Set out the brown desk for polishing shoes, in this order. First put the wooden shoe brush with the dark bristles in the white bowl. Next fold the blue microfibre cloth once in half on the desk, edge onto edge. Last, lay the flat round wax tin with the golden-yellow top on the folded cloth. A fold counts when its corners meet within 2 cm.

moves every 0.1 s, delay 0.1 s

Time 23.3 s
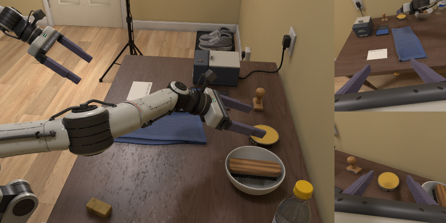C538 R566652433590543512513500401104e462602368 L431638486577564493491500400128e324601540

hold
hold
hold
hold
R504504501
R509509502
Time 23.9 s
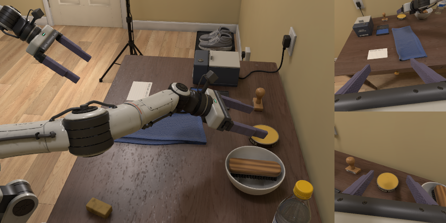C538 R566652433590543512513500401104e462602367 L431638486577564494491500400128e323601541

R515517503
R520523504500500499500
R519527504
R513526503
R507520501
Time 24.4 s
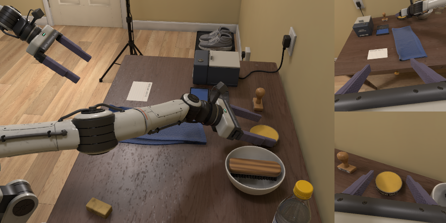C538 R575663434590542512513500401104e462611377 L431638486577564494492500400128e323601541

R504514501
R502507500
hold
hold
R500500500500500500479
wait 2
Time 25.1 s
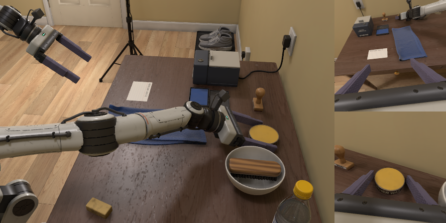C538 R577668435590542512513500401104e462616381 L431638486577564494491500400128e323601541

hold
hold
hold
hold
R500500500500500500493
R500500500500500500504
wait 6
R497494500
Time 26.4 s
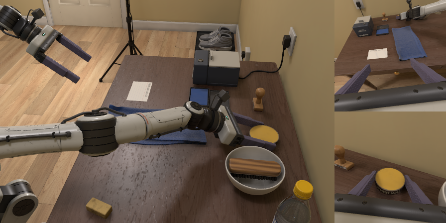C538 R577668435590542512513500401088e462616381 L431638486577564494491500400128e323601541

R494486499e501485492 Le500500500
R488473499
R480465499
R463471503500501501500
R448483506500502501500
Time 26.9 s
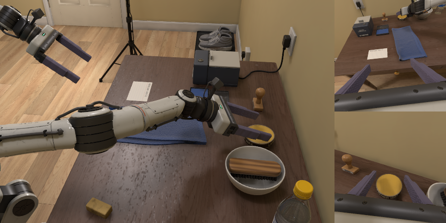C538 R569656434590542512513500401089e462607374 L431638486577564494491500400128e323601541

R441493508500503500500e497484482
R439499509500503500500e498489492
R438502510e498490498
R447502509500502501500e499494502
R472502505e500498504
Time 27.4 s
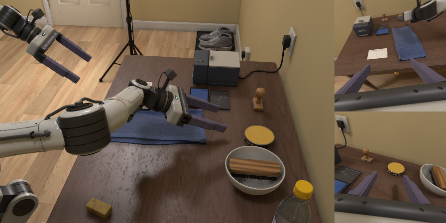C538 R540653439590542509509500400082e461599365 L431638486577564494491500400128e323601541

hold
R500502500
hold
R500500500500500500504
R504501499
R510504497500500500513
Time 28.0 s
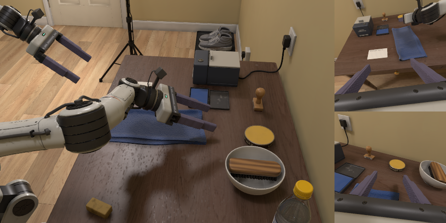C538 R533654440590542508508500400082e461598366 L431638486577564494491500400128e323601541

R520508494
R532512490500499499510
R541515488
R545517488500499499503e502512505
R545516491e502511512
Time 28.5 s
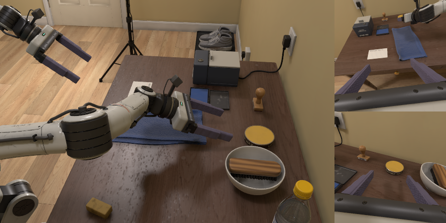C538 R547659436591542508509500400105e462602365 L431638486577564494492500400128e323601541

R542515495500499499500
R539513500
R535511503
R528508504
R520506503
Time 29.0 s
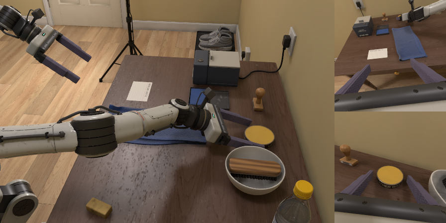C538 R569666434591541509509500400108e462611375 L431638486577564494492500400128e323601541

R512503502
hold
hold
hold
R500500500500500500473
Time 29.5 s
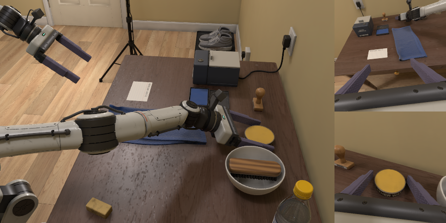C538 R575668434591541509510500400108e462614380 L431638486577564494491500400128e323601541

hold
hold
hold
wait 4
R498495500500500500490
R495487500
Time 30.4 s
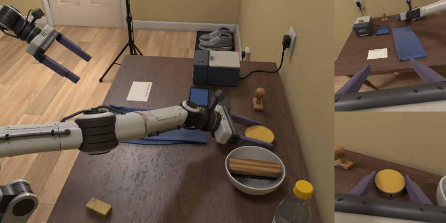C538 R575668434591541509510500400087e462614380 L431638486577564494491500400128e323601541

R489474499
R481466499
R466470504e499472478
R452480508500501500500e497474480
R443491510500502500500
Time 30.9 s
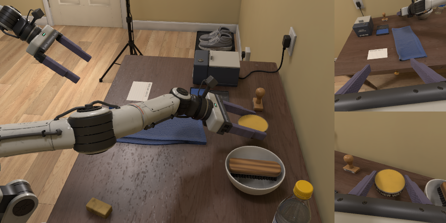C538 R568657434591541509510500400087e462604371 L431638486577564494491500400128e323601541

R441498511500502500500
R440501512500502500500
R440501513500502500500e498491507
R440501513499502500500
R440501513499502500500
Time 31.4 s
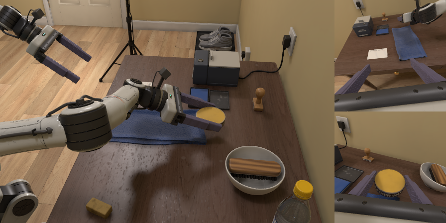C538 R534654441591540507507501400087e461598368 L431638486577564494491500400128e323601541

R440502512500502501500
R441502512500502501500
R447502511500502500500e497497528
R455502510
R468501506
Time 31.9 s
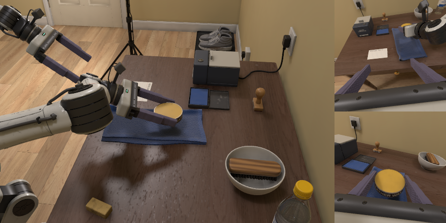C538 R503654447591540504504500400087e460596379 L431638486577564494492500400128e323601541

R481501504500501500500
R491501502
hold
hold
hold
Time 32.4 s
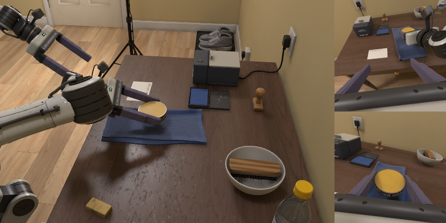C538 R493654449591540503503500400087e459596385 L431638486577564494491500400128e323601541

R500505500
R500512500
R499519501
R499523501
R500520500
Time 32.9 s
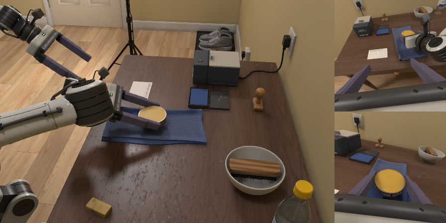C538 R493661449591540503503500400087e459599386 L431638486577564494492500400128e323601541

R500514500500500500521
R500506500
hold
hold
hold
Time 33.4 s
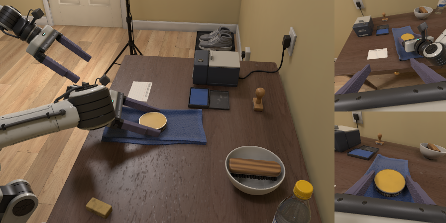C538 R493666449592540503503500400097e460603388 L431638486577564494491500400128e323601541

hold
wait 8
R498495500
R497487500500500501500
R495475500500500502500e498481494
R493464500500500503510
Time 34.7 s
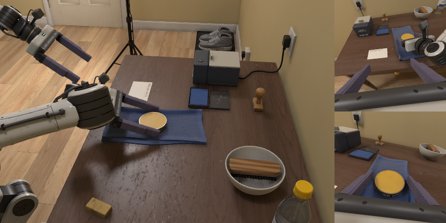C538 R492663449591541503503500400108e460602387 L431638486577564494491500400128e323601541

R490457500499500507500
R489455499499500512517
R489457500500500514500
R490462500500500513503
R493473500500500509500
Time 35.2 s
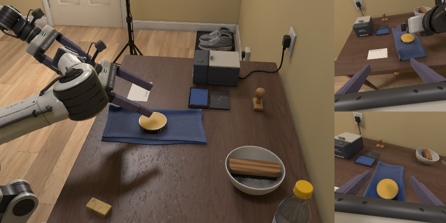C538 R487641449584555503503500400125e458588379 L431638486577564494491500400128e323601541

R495483500500500505500
R498493500500501503500
hold
R501500500
hold
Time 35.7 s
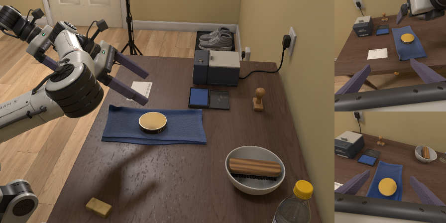C538 R484633449577563502503500400128e456584376 L431638486577564494491500400128e323601541

hold
R500500500
hold
hold
hold
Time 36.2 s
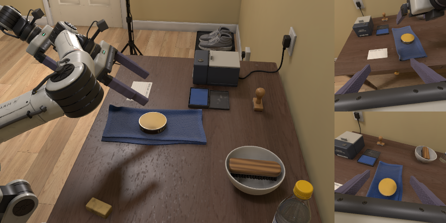C538 R485633449577563502503500400128e456584377 L431638486577564494491500400128e323601541

hold
hold
hold
hold
hold
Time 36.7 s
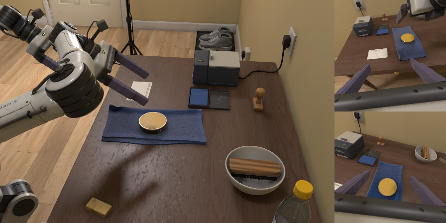C538 R485633449578563502503500400128e456584377 L431638486577564494491500400128e323601541

done
